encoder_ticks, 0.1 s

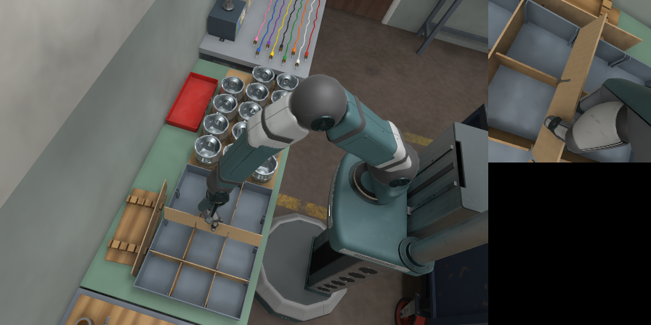R joints -19 45 115 17 38, 444 166 105, -53 21 -82, 78 -26 -57, 0, tips 40 50 118, 20 38 114, 5 43 114. Torso joints 766. Base. Camera 391 491 1069, 3 -51 -86, -96 -27 12
1834,2563,3356,2243,2483,0,40,50,118,20,38,114,5,43,114,766,0,0,2048

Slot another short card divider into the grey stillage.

1835,2575,3350,2235,2482,0,33,57,116,20,38,114,5,43,114,766,0,0,2048
